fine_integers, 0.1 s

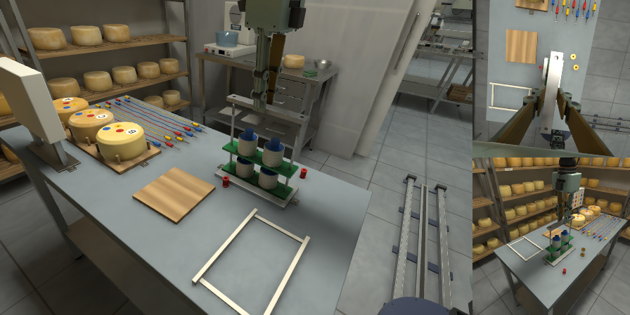R 796 186 277, 0 0 -100, 0 -100 0, 31. Base. Camera 529 717 496, 45 -70 -56, -82 -57 6
79626,18634,27722,-31401,-74,5,3120,0,0,0

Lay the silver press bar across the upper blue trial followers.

79626,18634,26722,-31403,-73,3,2283,0,-13,1
